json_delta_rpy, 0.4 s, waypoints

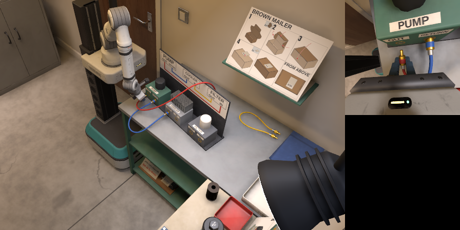R 362 -40 41, -10 44 -89, 98 -12 -18, 16. Base. Camera 1383 -903 1374, -44 50 -75, 73 68 2

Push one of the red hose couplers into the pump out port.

{"arm": {"position": {"x": 0.7, "y": 6.0, "z": 4.3}, "rotation": {"roll": -9.2, "pitch": 1.4, "yaw": 1.4}, "grip": 0.00}, "base": {"forward": 0.1, "left": 0.0, "turn_left": 0.0}}
